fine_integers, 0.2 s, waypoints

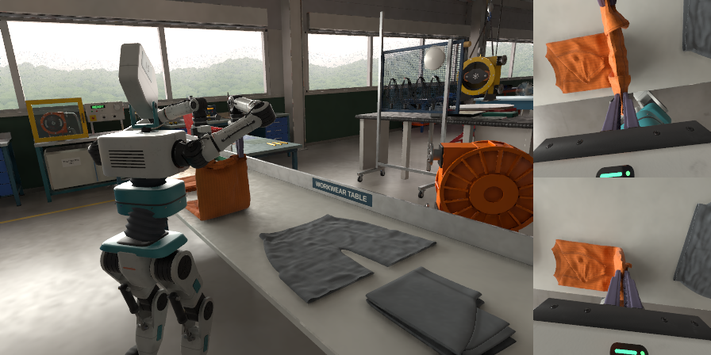R 415 -263 1107, 0 0 -100, -63 -78 0, 8. L 267 -144 1107, 1 1 -100, -62 -78 -1, 7. Base. Camera -1092 -956 1417, 91 34 -25, 33 -94 -5
41451,-26319,110738,-29613,10427,-50,752,26705,-14393,110746,-29568,10358,-122,658,0,0,0

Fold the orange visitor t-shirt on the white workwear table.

41459,-26305,110736,-29619,10427,-43,642,26723,-14382,110761,-29569,10353,-123,626,0,-1,4
